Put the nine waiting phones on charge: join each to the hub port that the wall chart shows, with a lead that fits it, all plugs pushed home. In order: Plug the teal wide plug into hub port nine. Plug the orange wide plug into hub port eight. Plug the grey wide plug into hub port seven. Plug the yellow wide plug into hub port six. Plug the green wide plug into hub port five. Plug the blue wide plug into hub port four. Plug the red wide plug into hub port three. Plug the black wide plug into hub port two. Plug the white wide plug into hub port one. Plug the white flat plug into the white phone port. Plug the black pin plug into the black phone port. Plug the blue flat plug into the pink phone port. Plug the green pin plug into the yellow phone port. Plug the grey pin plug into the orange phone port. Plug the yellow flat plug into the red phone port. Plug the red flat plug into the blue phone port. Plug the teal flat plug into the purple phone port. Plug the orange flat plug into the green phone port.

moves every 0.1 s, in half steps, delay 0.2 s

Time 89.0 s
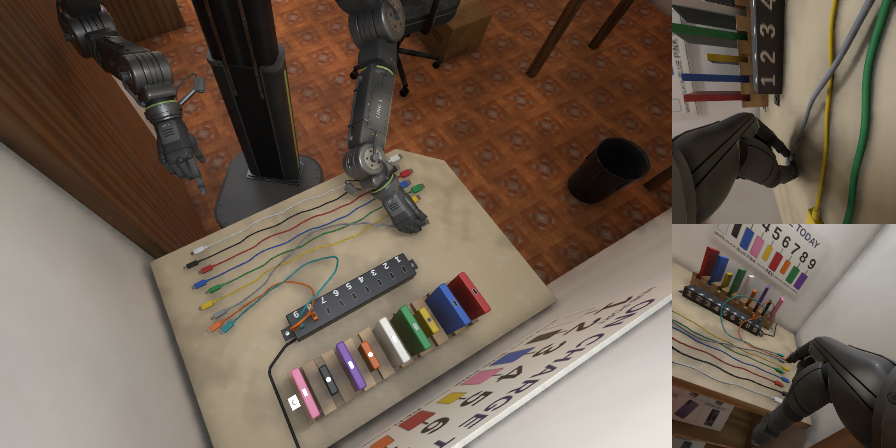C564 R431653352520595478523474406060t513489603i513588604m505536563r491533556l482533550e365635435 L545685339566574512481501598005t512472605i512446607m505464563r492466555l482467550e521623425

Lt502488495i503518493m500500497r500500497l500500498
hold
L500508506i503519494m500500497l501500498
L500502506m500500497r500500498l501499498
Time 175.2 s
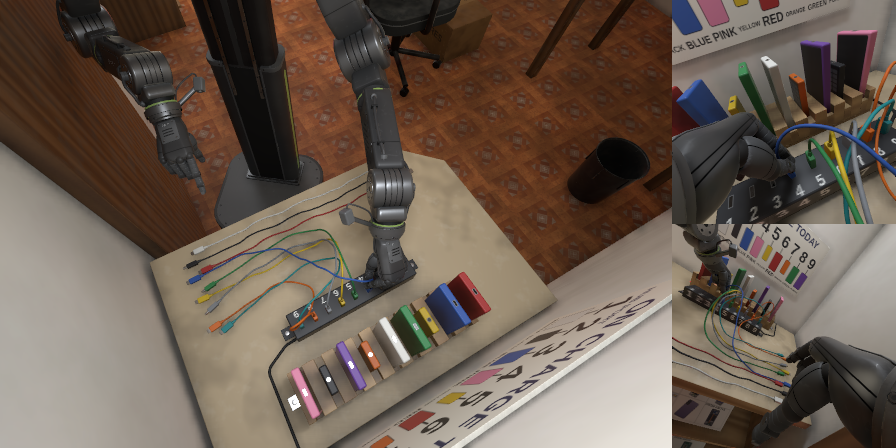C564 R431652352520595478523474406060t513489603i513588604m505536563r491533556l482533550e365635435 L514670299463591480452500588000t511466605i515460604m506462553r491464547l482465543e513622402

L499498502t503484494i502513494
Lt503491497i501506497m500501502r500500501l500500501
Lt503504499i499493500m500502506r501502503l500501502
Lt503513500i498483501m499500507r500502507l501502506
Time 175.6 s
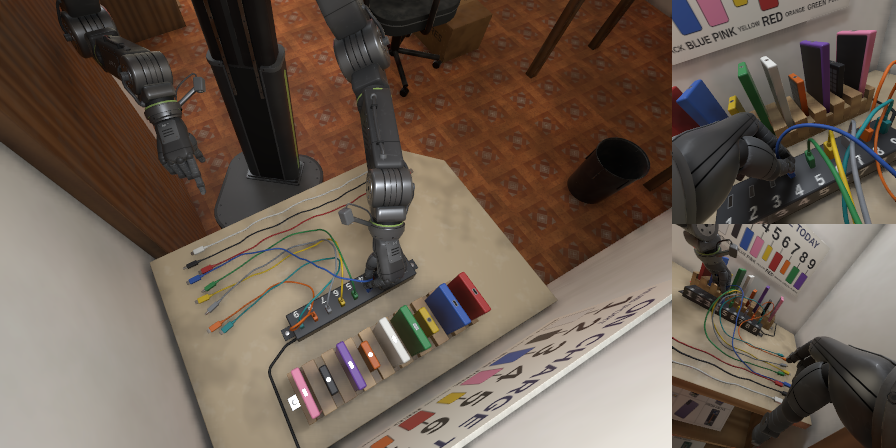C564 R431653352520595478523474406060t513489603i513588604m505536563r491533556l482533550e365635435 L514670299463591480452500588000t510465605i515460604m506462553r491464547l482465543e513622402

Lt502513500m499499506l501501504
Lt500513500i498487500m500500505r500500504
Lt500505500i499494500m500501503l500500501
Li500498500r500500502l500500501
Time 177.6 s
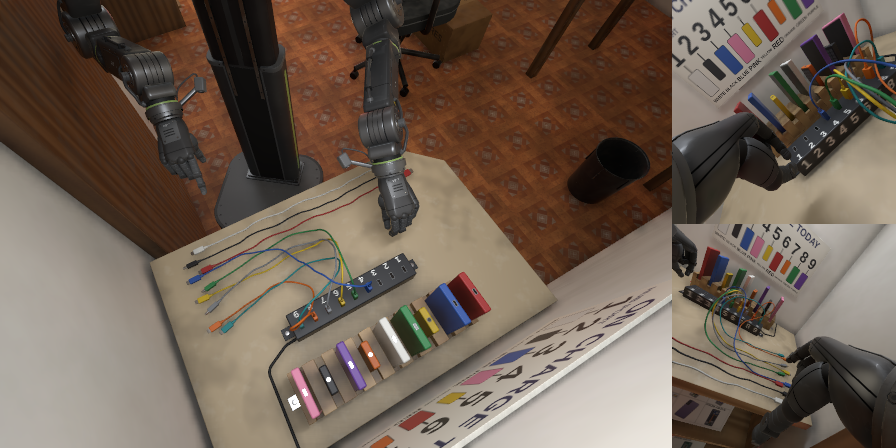C564 R431653352520596478523474406060t513489603i513588604m505536563r491533556l482533550e365635435 L527665329506596474468527591004t513472603i513449604m505463561r492466555l482467549e522623434

L527524613530486465500
L527522603532484466500
L524522593535482468500e481498536
L522524585535480469500
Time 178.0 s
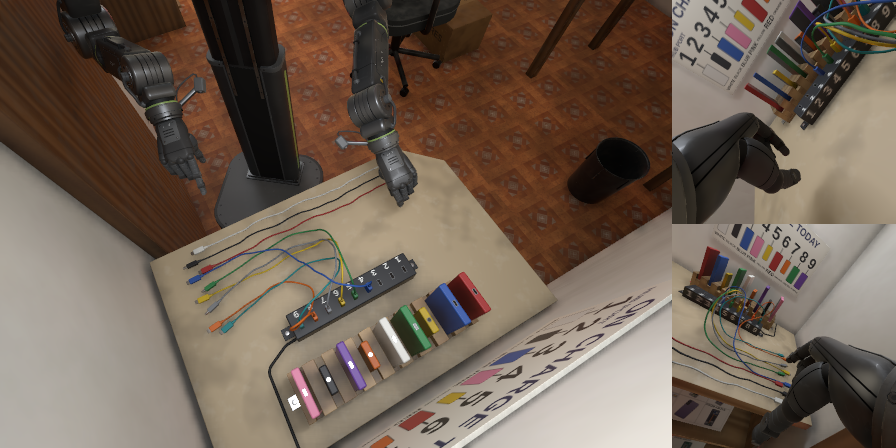C564 R431653352520596478523474406060t513489603i513588604m505536563r491533556l482533550e365635435 L533670349528595487468522592012t513477604i513444605m505463562r492466556l482467550e517622449

L520524578533480470500
L518530572535480469500
L516534564535482469500
L512542549535484469500
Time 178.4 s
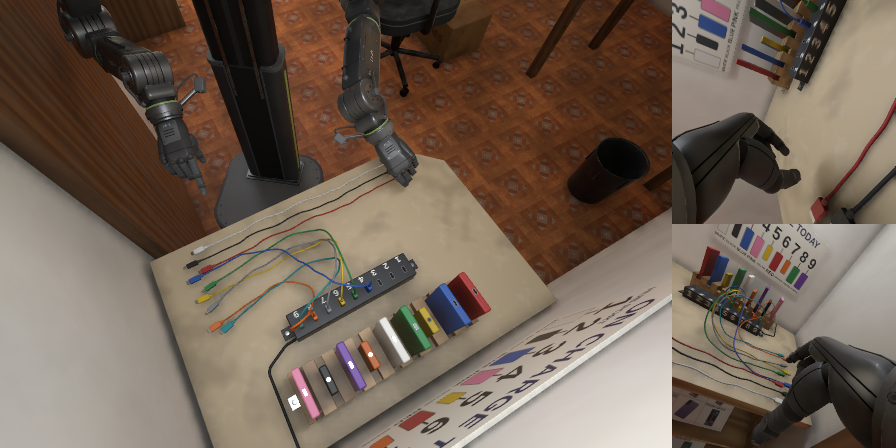C564 R431653352520596478523474406060t513489603i513588604m505536563r491533556l482533550e365635435 L537673363545589508461512591012t513478605i513444605m505463562r492466556l482467550e514622455

L509542533532486472500e468526474
L503532518522492481500e473522476
hold
hold
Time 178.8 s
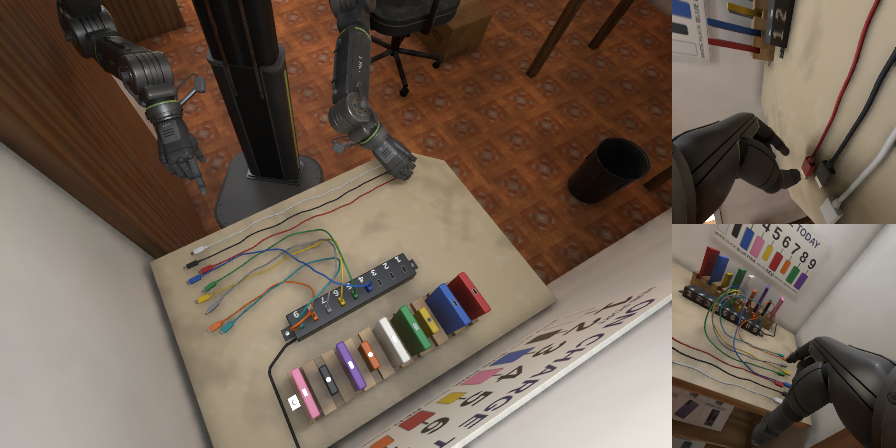C564 R431653352520596478523474406060t513489603i513588604m505536563r491533556l482533550e365635435 L540680372558577528454502589012t513478605i513444605m505463562r492466556l482467550e509625453

hold
hold
L499514502
L499530502
L499536502
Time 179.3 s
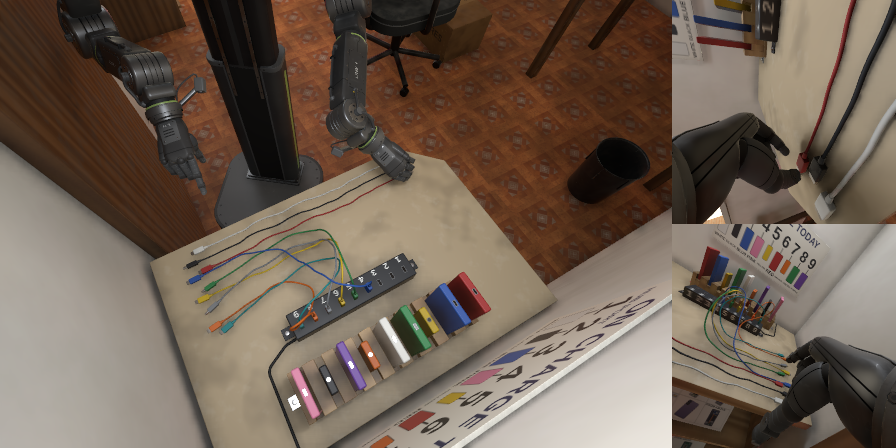C564 R431653352520596478523474406060t513489603i513588604m505536563r491533556l482533550e365635435 L540681372559574531454500589012t513478605i513444605m505463562r492466556l482467550e507627452

L499530502
L499520502
Lt504497500i500503500
Lt505495500i501505500
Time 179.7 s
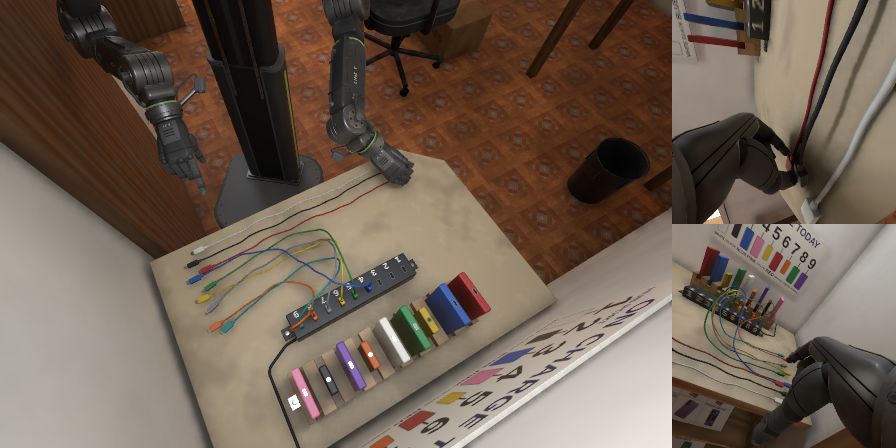C564 R431652352520595478523474406060t513489603i513588604m505536563r491533556l482533550e365635435 L540686372560574531453500589012t508477604i513444605m505463562r492466556l482467550e506628451

hold
Lt505496501i501507500
Lt505496501i501507500
Lt504496500i501508499
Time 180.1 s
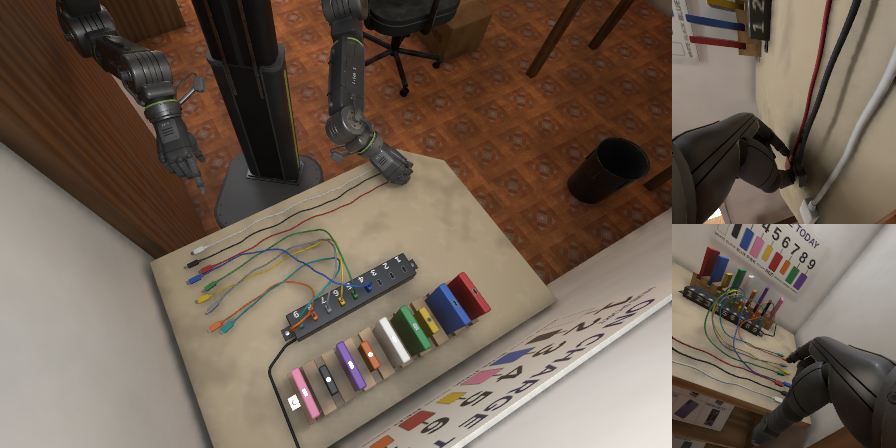C564 R431652353520595478523473406060t513489603i513588604m505536563r491533556l482533550e365635435 L540686372560574531454501589008t508474604i512444606m505463562r492466556l482467550e506628450

Lt504500500i501508499
Lt504495499i501510498r500500499
Lt504491498i502514496m500501498r500500498l500500498
Lt505487496i503517494m500500497r500500497
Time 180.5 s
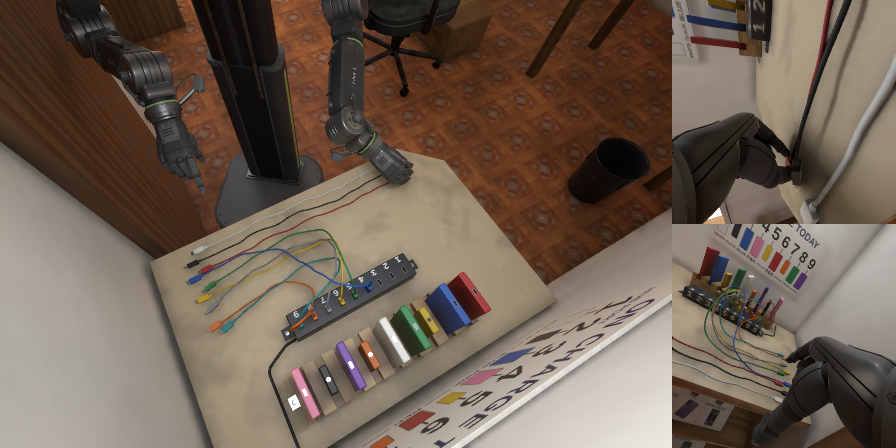C564 R431652352520595478523474406060t513489603i513588604m505536563r491533556l482533550e365635435 L540685372560574530454502589005t509472604i512446607m505463562r492466556l482467550e506628450

L499512504l501500498
L499504504t504488496i503518494m500500497r500500498l501500498
L499494504r500500498
L499480504
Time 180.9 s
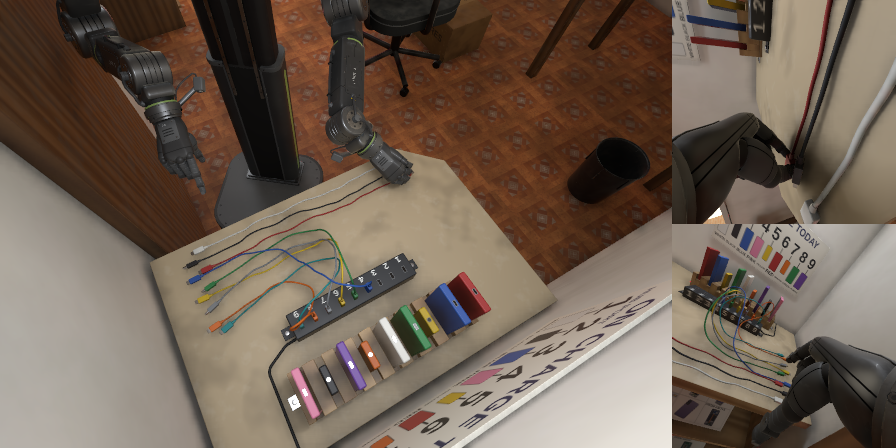C564 R431652352520595478523474406060t513489603i513588604m505536563r491533556l482533550e365635435 L540685372560574530454502589003t510470604i512446607m505463559r492466553l482467548e506628450

L499468504m500500497r500500498l500500498
L499468502t503490497i502512496r500500498
L499482504i501505499r500500498l500500498
Lt502495498i501505498m500500498r500500498l500500498
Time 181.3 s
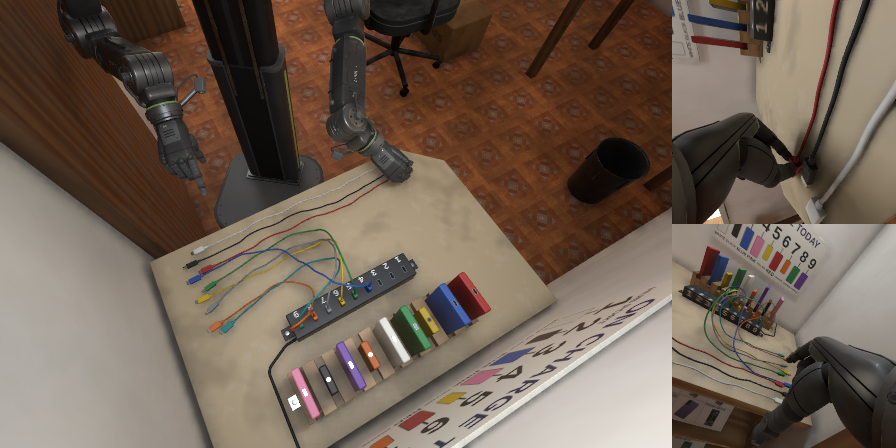C564 R431653352520596478523474406060t513489603i513588604m505536563r491533556l482533550e365635435 L540683372559574531454500589000t511465603i514457604m505463557r492466551l483467546e507628451

Lt501504502i499497502m500500507r500500506l500501505
Lt501500502i500501501
Ll500500505
Lt501507501i499492500m500500502l500500501
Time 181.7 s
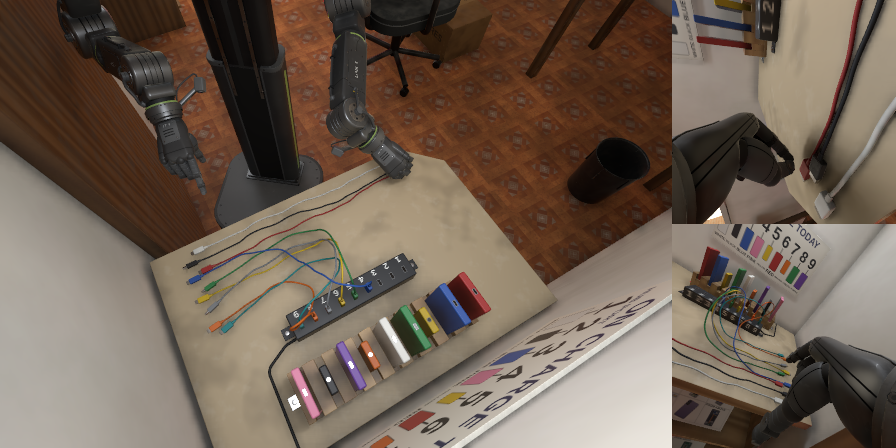C564 R431652352520595478523474406060t513489603i513588604m505536563r491533556l482533550e365635435 L540681372559574531454500589000t511466603i514457604m505463556r492467550l482467545e507627452

Lt501511500i499488500
hold
hold
hold
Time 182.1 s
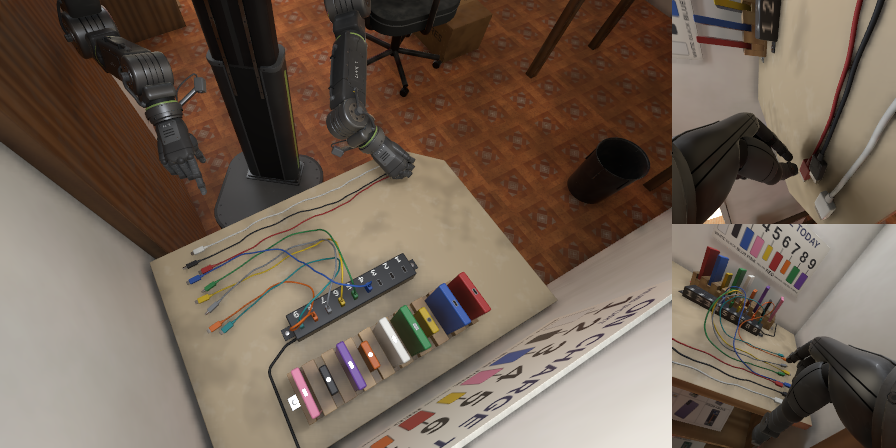C564 R431653352520596478523474406060t513489603i513588604m505536563r491533556l482533550e365635435 L540681372559574531454500589003t513472605i513450606m505463562r492466556l482468550e507627452

hold
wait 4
L493498510500504500500
L486498518500508500500
L486498518
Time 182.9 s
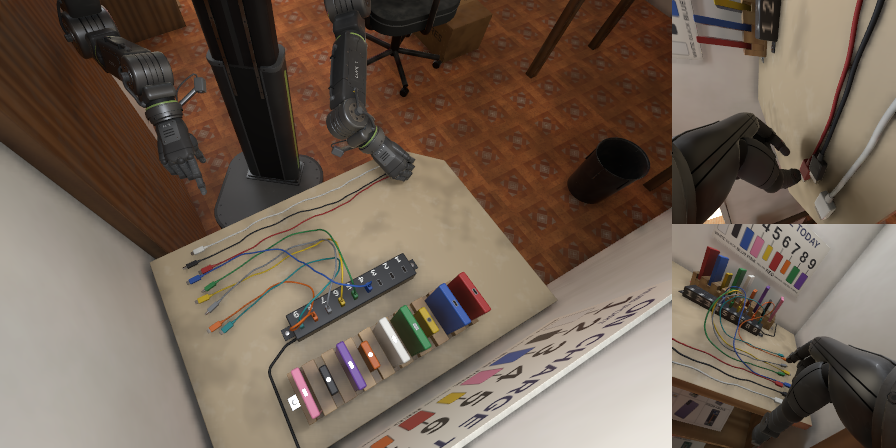C564 R431653352520596478523474406060t513489603i513588604m505536563r491533556l482533550e365635435 L540681372559574531454500589012t513477605i513444606m505463562r492466556l482468550e507627452

hold
hold
hold
hold
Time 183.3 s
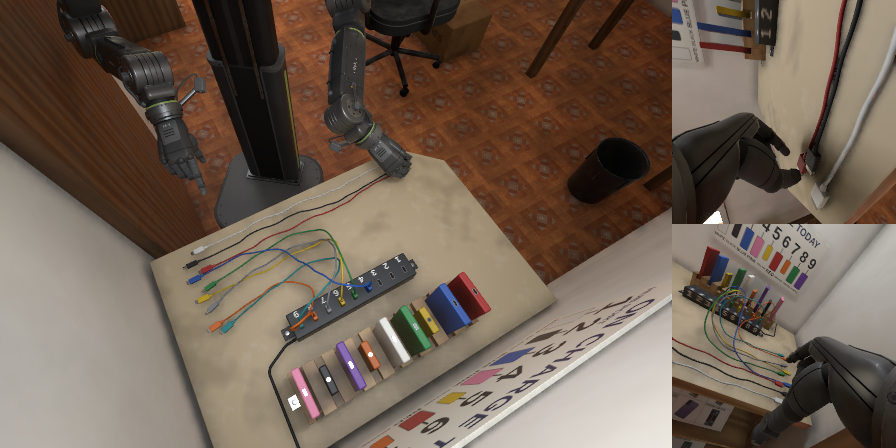C564 R431653352520595478523474406060t513489603i513588604m505536563r491533556l482533550e365635435 L539681374560574529457500590012t513477605i513444606m505463562r492466556l482468550e507626455

hold
hold
L501500504
hold
hold
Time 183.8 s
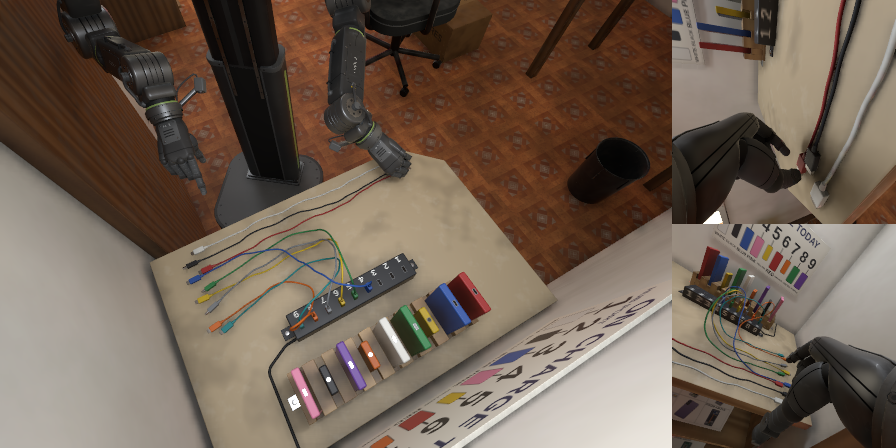C564 R431653352520596478523474406060t513489603i513588604m505536563r491533556l482533550e365635435 L539681374560574529457500590012t513477605i513444606m505463562r492466556l482468550e507626455

hold
hold
L498514501
L498528501
L498536501
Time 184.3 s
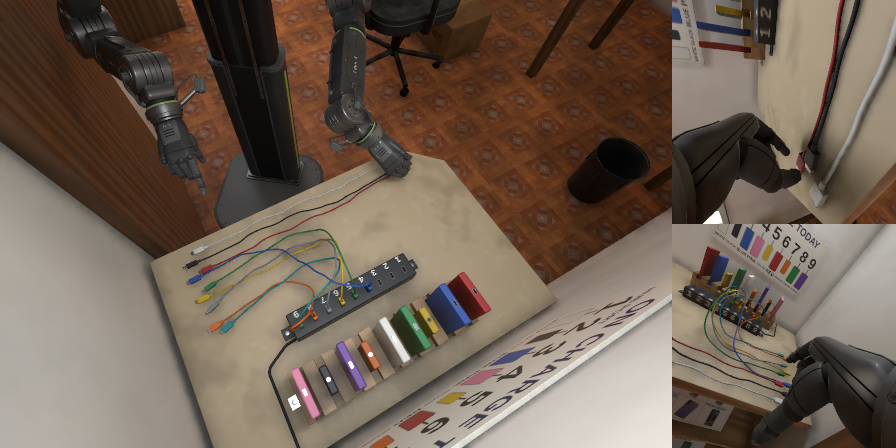C564 R431653352520596478523474406060t513489603i513588604m505536563r491533556l482533550e365635435 L539681375560574529457500590012t513477605i513444606m505463562r492466556l482468550e507626455

L496530501
L496520501498502501500
Lt502496500i500504500
L499514502t503494500i501506500
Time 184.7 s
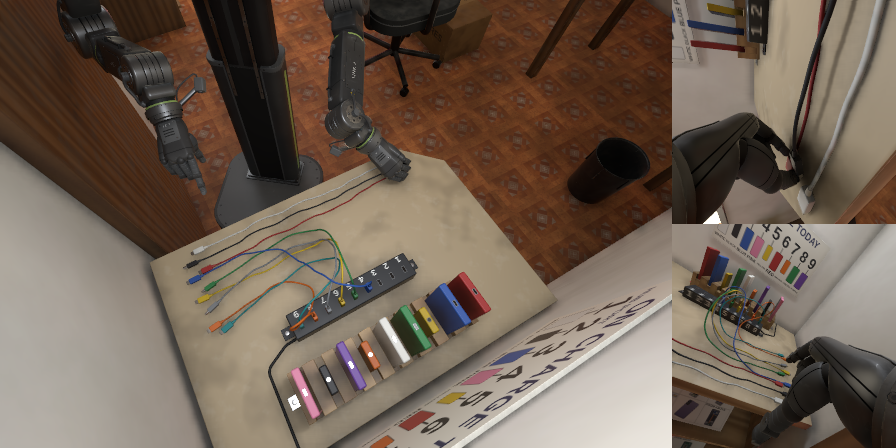C564 R431652352520595478523474406060t513489603i513588604m505536563r491533556l482533550e365635435 L539686374561574529457500590012t510478604i513445606m505463562r492466556l482468550e506627454

hold
Lt503494500i501509499
Lt503494500i501510499
Lt504494500
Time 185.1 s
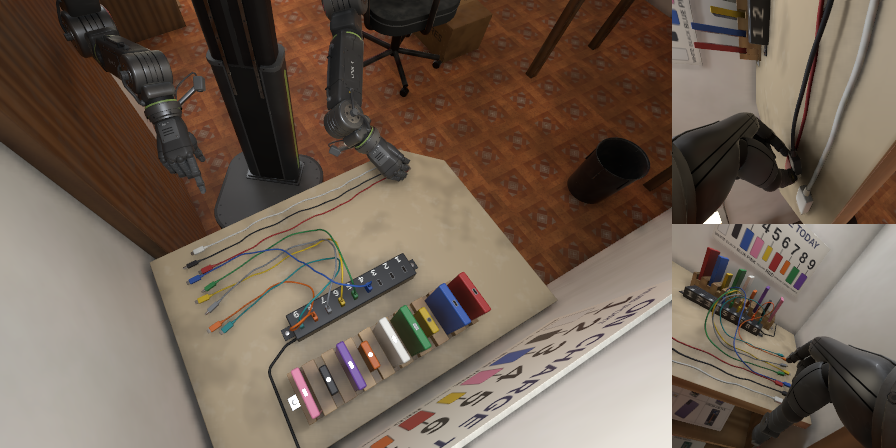C564 R431652353520595478523473406060t513489603i513588604m505536563r491533556l482533550e365635435 L539686375561574528457502590008t509475605i512445606m506463562r492466556l482468550e506627454

Lt503497499i501507498
Lt504493498i502511497m500500499r500500499l500499500
Lt505489496i503516494m500500497r500500497l501499498
Lt504487496i503518494
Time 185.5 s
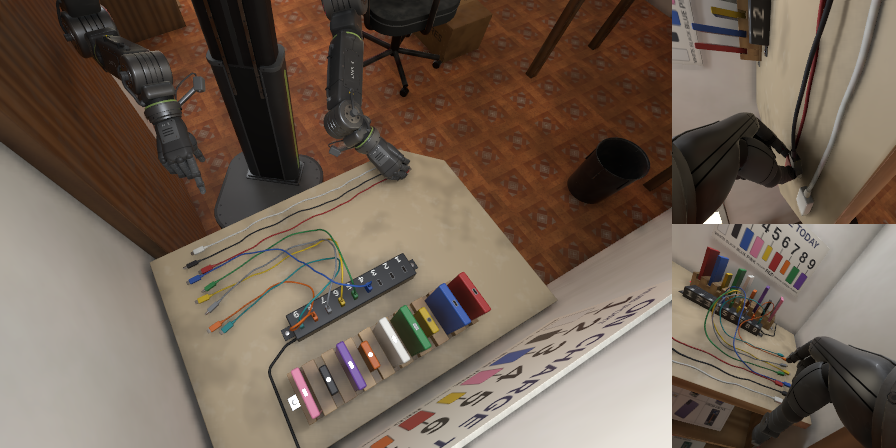C564 R431652353520595478523473406060t513489603i513588604m505536563r491533556l482533550e365635435 L539685374562574527457502590005t509472605i512446607m506463562r492466556l482468550e506627454

Lm500500497l501500498
L497504505m500500497r500500498l500500498
L497494505r500500498l500500498
L499480504
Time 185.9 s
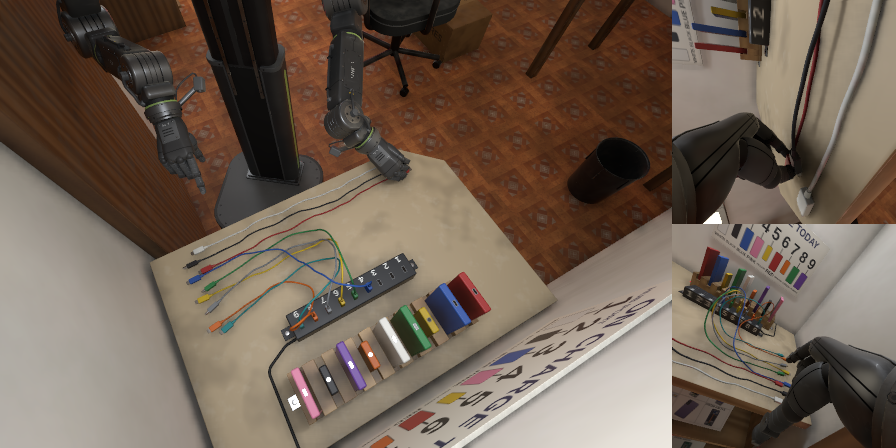C564 R431652352520595478523474406060t513489603i513588604m505536563r491533556l482533550e365635435 L539686374562574527457502590003t510470604i512446607m506463559r492466553l483467548e506627454

L501468502m500500497r500500498l500500498e512490507
L499470502t503490497i502514496r500500498e511492503
Lt502493498i502510497r500500498e508494500
Lt501494499i501508498r500499499l500499499
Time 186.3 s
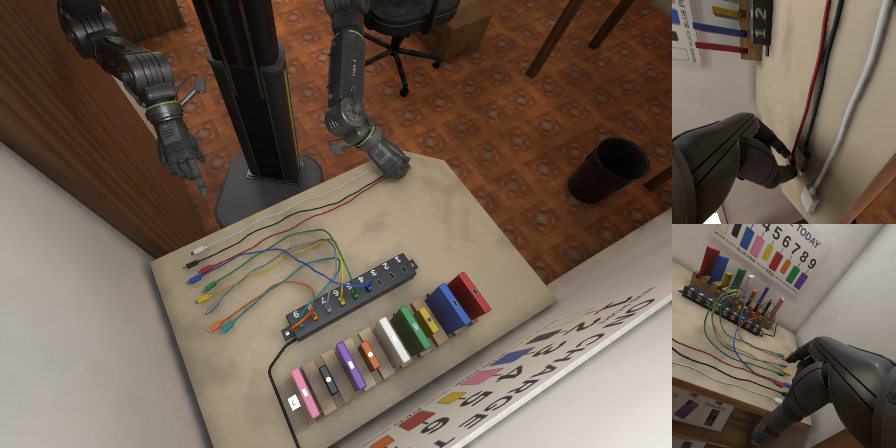C564 R431653352520596478523474406060t513489603i513588604m505536563r491533556l482533550e365635435 L539683374560575528457500590004t511471604i513448606m506463556r492467551l482467546e507626455

Lt501492498l500499500
Lm500500501r499498500
Ll500500501
hold
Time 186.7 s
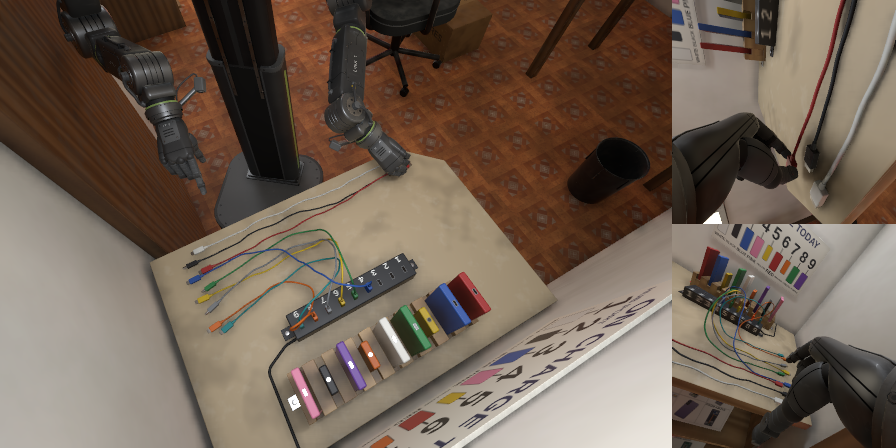C564 R431652352520595478523474406060t513489603i513588604m505536563r491533556l482533550e365635435 L539681375560575528457500590005t511473605i513449606m506463555r492466549l482466544e508625455

L497490497497500505500
L496476485490498517500
L493464469485498527500
L491462453481500535500
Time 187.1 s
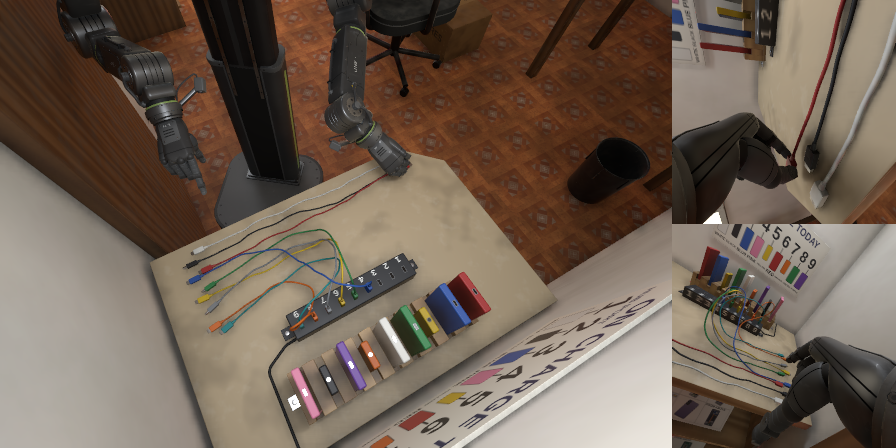C564 R431653352520596478523474406060t513489603i513588604m505536563r491533556l482533550e365635435 L539681374560575528457500590005t511473605i513448606m506463555r491465549l482466545e508625455

L490466441479500537500
L487472433478500539500
L486476429478500541500
L485478425478500541500
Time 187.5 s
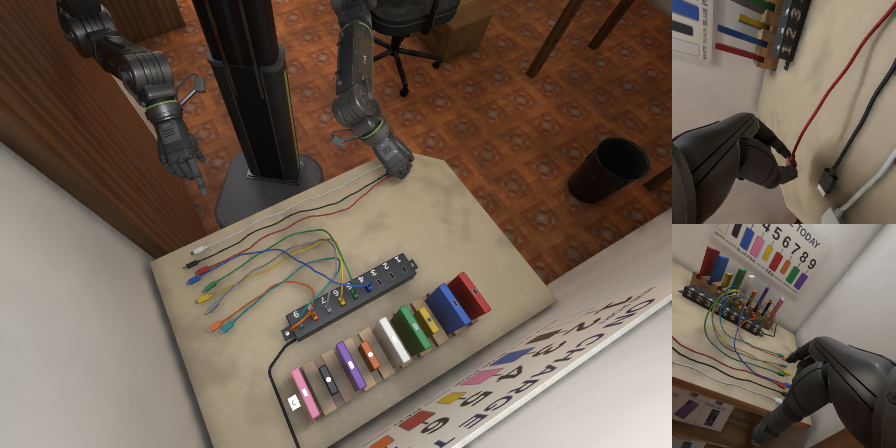C564 R431653352520595478523474406060t513489603i513588604m505536563r491533556l482533550e365635435 L537676367545587521457501590005t511473605i513448606m506463555r491465549l482466545e510625454

L485480423478500539500t501490497i501509497
L484482421478498539500t502489497i502510497
L484482421478498539500t502488496i502511496m500499499r500500499l500499499
L484482421478498539500t502487496i502512496m500499498r500500498e517502448
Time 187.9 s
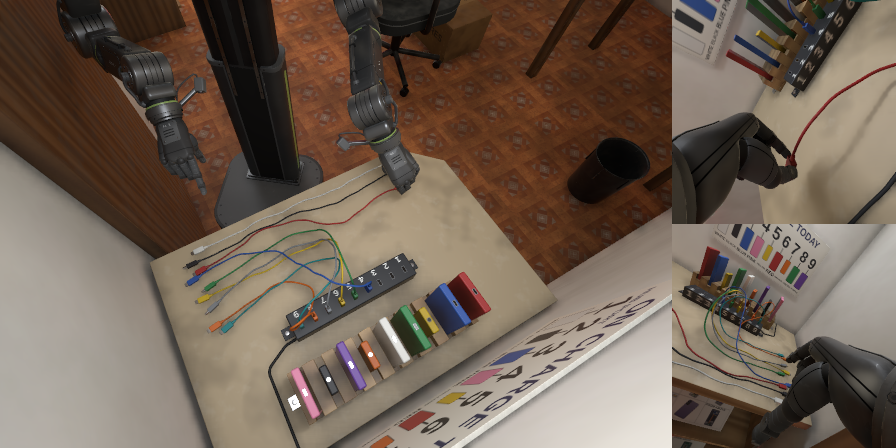C564 R431653352520596478523474406060t513489603i513588604m505536563r491533556l482533550e365635435 L534673354523597510456501590004t510472605i513448606m506463555r491465549l482466545e513626446

L485484423476500540500t502486495i502513496r500499498l500499498
L485484423476500540500i502514495
L485484423476500540500m500500499
L485484423478498539500i502515495
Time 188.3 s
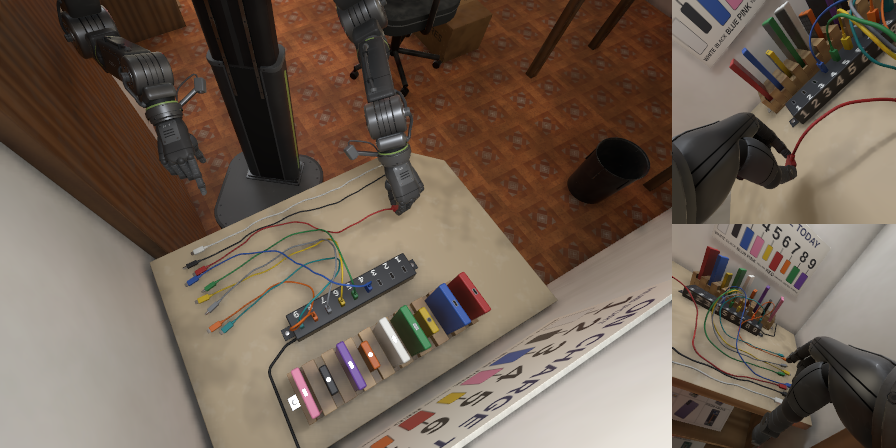C564 R431653352520596478523474406060t513489603i513588604m505536563r491533556l482533550e365635435 L531670340500600498455502589004t510472604i513448606m506462554r491464548l481465544e515627437

L485484423478498539500
L485486423478498539500
L485488423478500539500
L485490425478500539500
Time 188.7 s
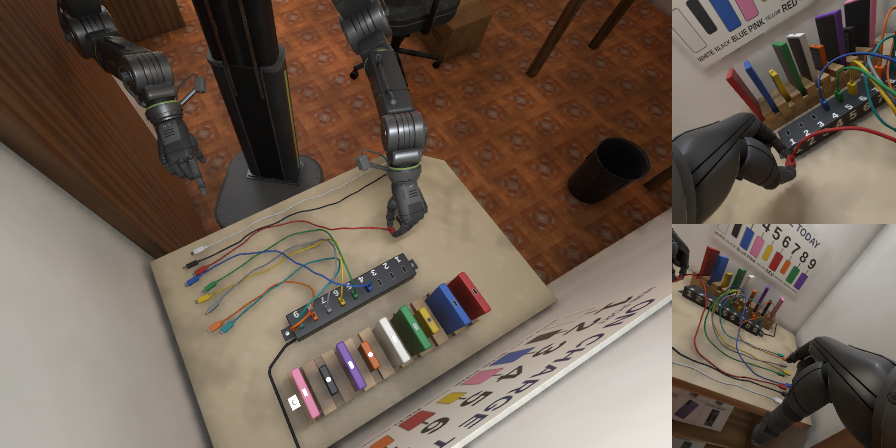C564 R431653352520596478523474406060t513489603i513588604m505536563r491533556l482533550e365635435 L527668326476596485454502589004t509472604i513449606m506462553r491464547l481465543e516626428

L486494429478500539500
L486500433478498539500
L488510443478498539500
L490520455479498537500
